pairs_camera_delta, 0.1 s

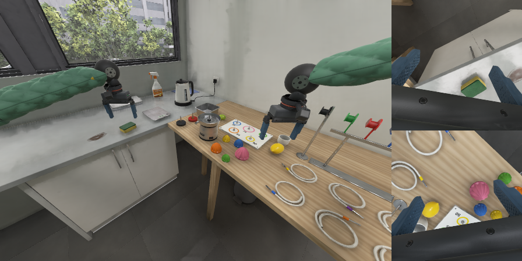R 318 21 506, 0 83 56, -100 0 0, 110. L -367 -76 661, 0 83 56, -100 0 0, 110. Camera 527, 0 -83 -56

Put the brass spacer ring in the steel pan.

R: position x=+0 y=+17 z=+12 | L: position x=+0 y=+18 z=+12
